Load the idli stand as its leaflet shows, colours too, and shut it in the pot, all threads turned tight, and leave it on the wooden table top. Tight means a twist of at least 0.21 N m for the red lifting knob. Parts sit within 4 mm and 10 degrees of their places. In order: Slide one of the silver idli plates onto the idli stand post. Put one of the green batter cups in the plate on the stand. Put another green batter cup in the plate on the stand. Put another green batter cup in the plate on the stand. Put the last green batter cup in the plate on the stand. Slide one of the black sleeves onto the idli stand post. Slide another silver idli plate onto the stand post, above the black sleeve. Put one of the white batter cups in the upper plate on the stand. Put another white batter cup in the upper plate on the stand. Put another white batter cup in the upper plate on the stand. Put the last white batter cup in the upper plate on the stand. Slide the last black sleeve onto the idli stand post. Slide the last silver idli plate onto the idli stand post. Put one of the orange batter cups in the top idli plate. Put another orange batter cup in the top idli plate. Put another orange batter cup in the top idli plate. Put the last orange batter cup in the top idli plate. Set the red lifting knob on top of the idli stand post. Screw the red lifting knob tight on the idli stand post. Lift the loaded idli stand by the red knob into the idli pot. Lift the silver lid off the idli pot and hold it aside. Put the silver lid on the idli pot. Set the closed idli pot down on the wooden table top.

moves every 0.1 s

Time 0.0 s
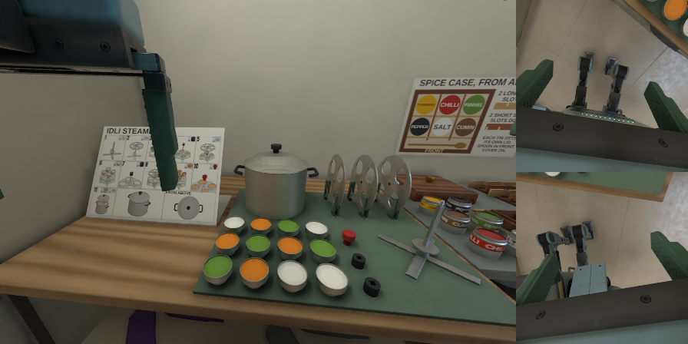C520 R569507289500600500597500525110e615483236 L469518281500600500597500524110e410498247 E485520

hold
R500499500 L500498500
R500495499e503498504 L500495499e501496500
R500490499e506495506 L500490499e501491499
R501485499e506490506 L501485499e501485497
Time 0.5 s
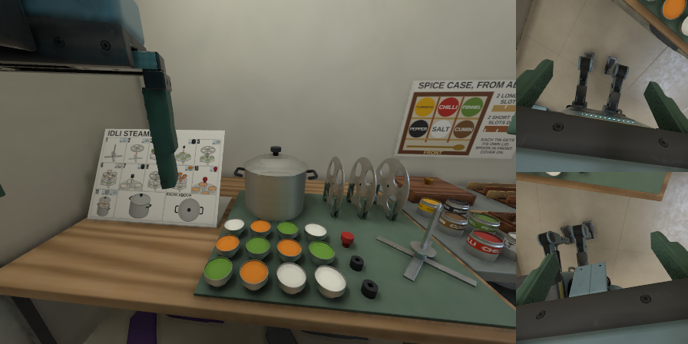C520 R569507289500600500597500525110e616485238 L469517282500600500597500524110e410499248 E485520

R501482499e504485504 L500481499e502481496
R500477499e502482503 L500477499501500500500e503478495
R500474500501500500500e500481503 L500475500e504478496
R500476500e500481502 L500476500e504478496
R500479500e500481501 L500479500e503479496
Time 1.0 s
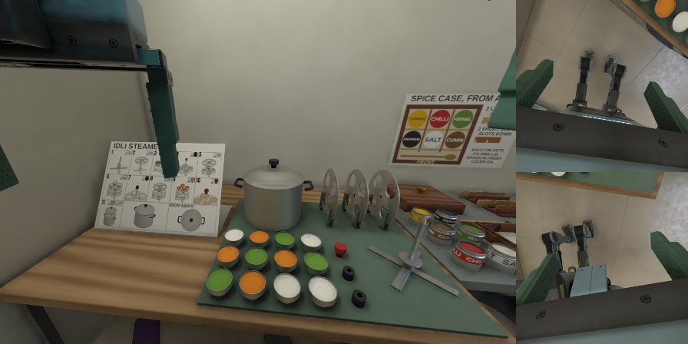C520 R569506293500600501597500525110e616488244 L468516285500600501597500524110e411500249 E485520

R500480500e500481501 L500481500e503480496
R500482500e500482501 L500482500e502481497
R500481500e500481501 L500480500e503480497
R500481500e500481500 L500481500e502480497
R499479500e499480500 L500479500e503479497
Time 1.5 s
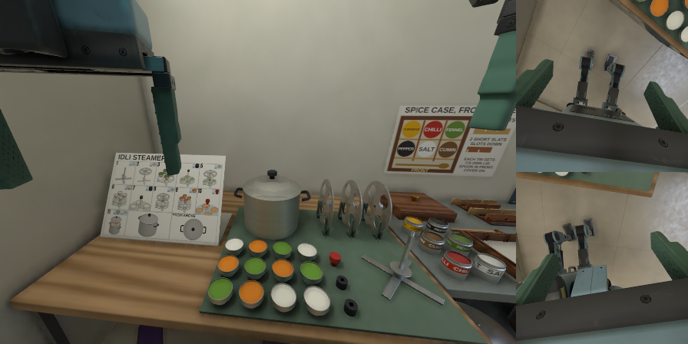C520 R568506296500600501597500525110e615488247 L467517288500600501597500524110e411500250 E485520

R499480500e499481500 L500480500e502480497
R500479500e499481500 L500479500e503479496
R500480501e499481500 L500480500e503479496
R500481500e500481500 L500480500e502480497
R500480500e500480500 L500480500e502480497
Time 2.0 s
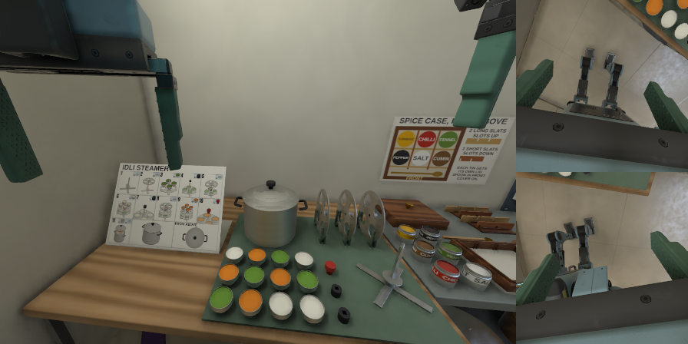C520 R567506298500600501597499525110e614488250 L466516291500600501597500524110e412499251 E485520

R500478500e499479499 L500478500e503478497
R500477500e499479499 L500477500e503477496
R500480499e500480499 L500480500e502480497
R500481500e500480499 L500481500e502480498
R500479500e500479499 L500479500e502479497
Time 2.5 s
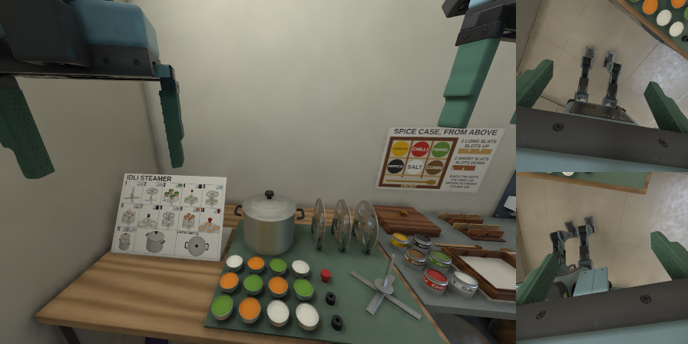C520 R566506302500600501597500525110e613490253 L465517294500600500597500524110e412500253 E485520

R500478500e500478498 L500477500e503477496
R500478500e500477498 L500478500e503478496
R500479500e500478498 L500480500e502479497
R500479500e500477498 L500479500e502479497
R500482501e501477498 L500482501e502481497
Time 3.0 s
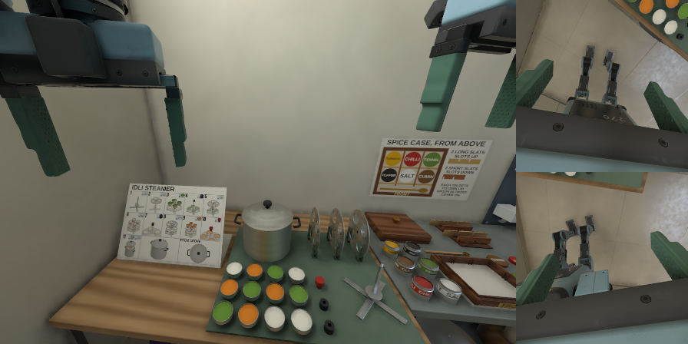C520 R565508307500600501597499524110e611491257 L464519300500600501597500524110e412502256 E485520

R500486502e502478498 L500486501e500482497
R499491502e501484499 L499492501e500487498
R499496502499500500500e500492501 L499497502499500500500e500494499
R500500502e500499503 L499501502e501500502
hold
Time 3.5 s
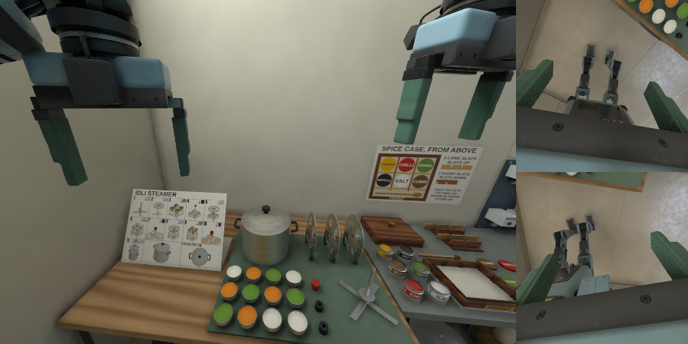C520 R564513312500600500597500525110e610491261 L463523304500600499597500524110e412504260 E485520

hold
hold
R500499499
B503498498
B512493490
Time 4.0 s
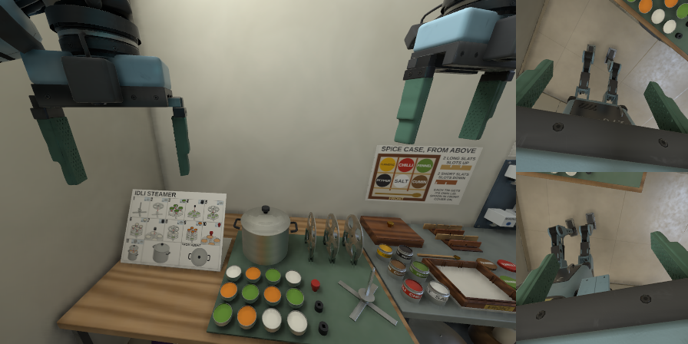C520 R564512312500600500597500525110e610491262 L463523304500600500597500524110e411504260 E485520

B525486480
B538479470
B546474464
B547472462
B543474466
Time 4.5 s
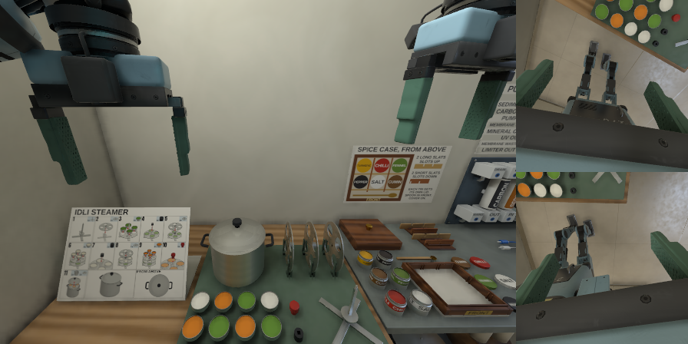C520 R564513312500600499597500524110e609491259 L463523304500600499597501524110e410504254 E485520

B535480472
B522488482
B509495492
hold
hold
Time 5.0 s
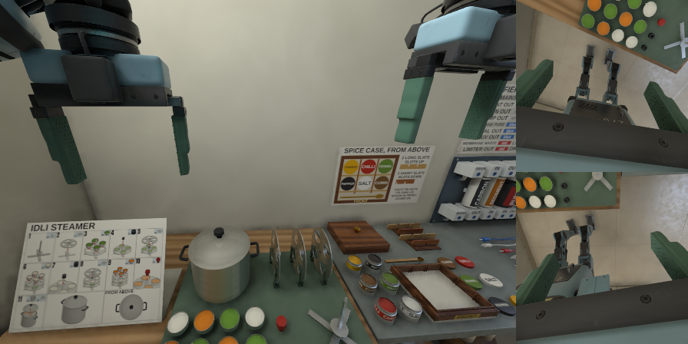C520 R564512312500600500597500525110e611491262 L463523304500600499597501524110e412504260 E485520

hold
hold
hold
hold
hold
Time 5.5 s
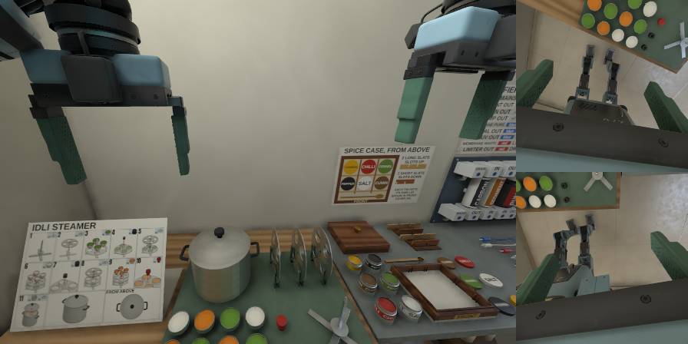C520 R564512312500600500597500525110e610491261 L463523304500600500597500524110e412504259 E485520

hold
hold
E500503
E502521
E506550
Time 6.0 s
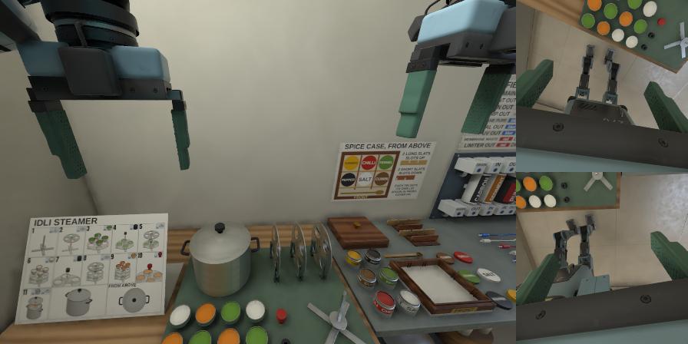C521 R564512312500600500597500524110e610491261 L463522304500600500597500524110e412503260 E485521

E509578
E510588
E508577
hold
hold
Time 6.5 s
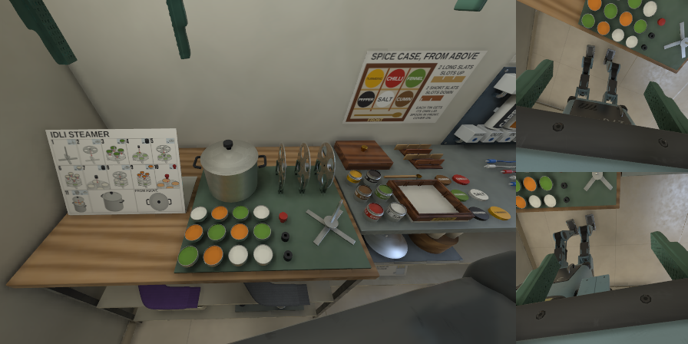C543 R567503312500600500598500520110e612482259 L466514308500600500598500520110e413494266 E488543

hold
hold
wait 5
R499501500499501502500
R497502499499501504500
R496502499499501505500
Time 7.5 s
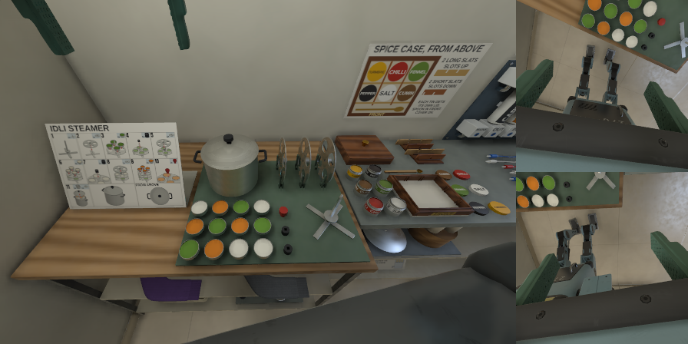C545 R567503312497600499598503519110e613482259 L467513309500600500598500520110e413494267 E488545

R495502498498502507500e503501496
R494502497497503509500e504501495
R493502497497504510500e506503496
R492502497497504512500e508504496
R490502497496505514500e508505496
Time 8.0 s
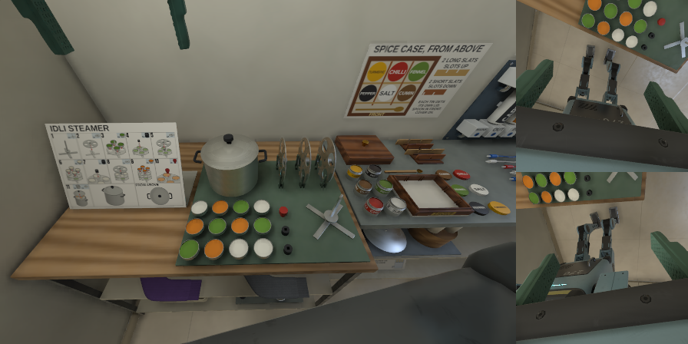C545 R563504310480598495597520513110e616483257 L467513309500600500598500520110e413494267 E488545

R489500496495506515500e509506496
R488497496493507517500e510507496
R487495497493508519500e510507495
R487493498492509520500e511508495
R487490498490510521500e512510495
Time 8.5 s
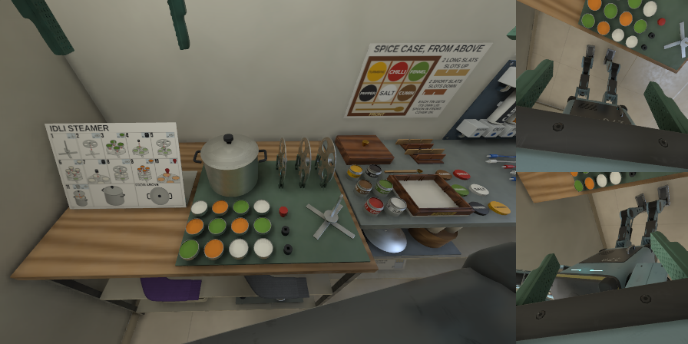C545 R557502309449585489586551496110e621487255 L467513309500600500598500520110e413494267 E488545

R487485499489510523500e512510494
R489482502488511525500e513511494
R491478504486512526500e514512494
R494475506484513527500e514514494
R498473510482513528500e514515494
